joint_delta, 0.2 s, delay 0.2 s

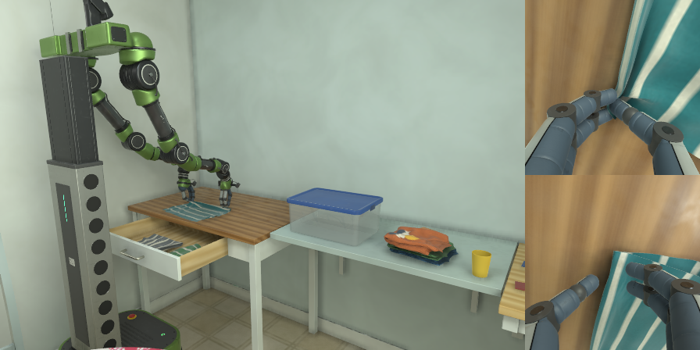R joints -6 20 56 14 -40 158, 629 -150 819, -3 0 -100, -94 -34 3, 30, tips 0 -24 146, 12 23 146, -12 23 147. L joints -8 29 41 9 -89 15, 614 138 805, 34 0 -94, -93 -17 -34, 0, tips 0 5 145, 12 -3 147, -12 -4 147. Torso joints 759. Base. Camera -866 -1597 1400, 77 61 -20, 62 -79 -2

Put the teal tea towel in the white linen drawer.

R498471550493480510501t500500499i500500500m500500500 L500502497500501499500t500474484i500521488m500522488 B500500500
